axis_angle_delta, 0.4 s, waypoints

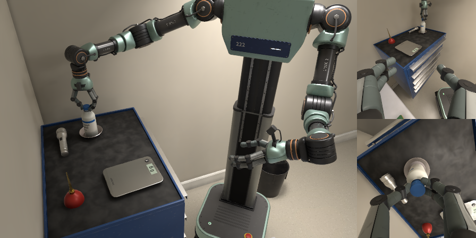R 418 -655 150, 1 -1 -100, -36 93 -1, 18, tips 0 -18 144, 12 16 145, -12 19 145. L 540 42 213, -5 -91 -40, -99 9 -8, 85, tips 0 52 145, 12 -50 146, -12 -50 146. Camera 1272 130 808, -77 -32 -55, -38 92 1

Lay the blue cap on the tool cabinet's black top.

right position: 0.1 0.1 -1.1; rotation: 0.00 0.02 1.00 38.1; gripper: 0.3; thumb: 0.0 3.0 -1.7; index: 0.0 -2.1 -0.9; middle: 0.0 -2.4 -1.0
left position: 0.1 -0.2 0.0; rotation: 0.81 0.58 0.03 0.1; gripper: 8.5; thumb: 0.0 0.1 0.0; index: 0.0 0.0 0.0; middle: 0.0 0.0 0.0
